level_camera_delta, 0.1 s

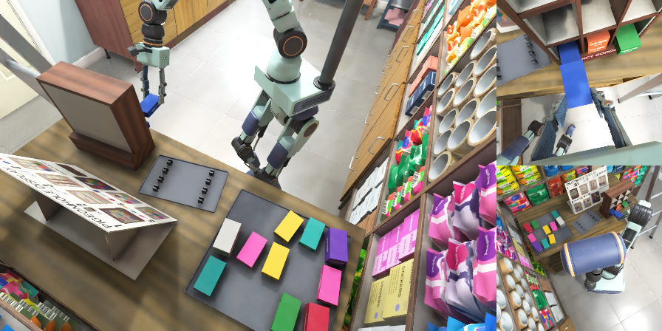R -317 669 777, -13 93 -35, -93 0 35, 52. Base. Camera 1656, 6 82 57, 100 -7 0

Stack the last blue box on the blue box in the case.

R499500497500500500498 B500500500
